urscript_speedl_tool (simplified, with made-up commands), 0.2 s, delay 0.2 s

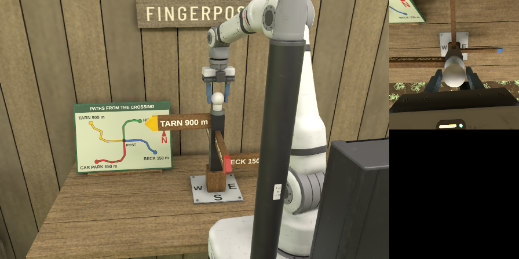R 84 358 1103, 0 100 0, 99 0 16, 54. Base. Camera 752, 0 40 92, 100 0 0

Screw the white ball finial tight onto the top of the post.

speedl(in_tool([0.000, 0.000, 0.000, 0.00, 0.00, 1.77]), a=5)
rq_move(163)
set_base([0.000, 0.000, 0.00])
